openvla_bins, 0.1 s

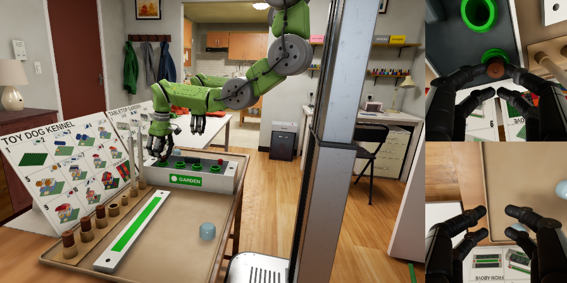R -76 -52 1294, -4 96 29, -25 27 -93, 24, tips 18 -20 146, 18 20 147, -18 20 147, -18 -20 146. L -211 56 977, -12 94 33, -49 23 -84, 22, tips 19 18 147, 18 -20 147, -18 -8 143, -18 9 144. Base. Camera 453, 3 -96 -29

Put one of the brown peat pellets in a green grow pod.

128 128 128 128 128 128 49 128 128 128 128 128 128 128 128 128 128 128 128 128 127 129 128 128 128 63 128 131 128 128 125 128 128 121 130 128 135 130 128 128 128
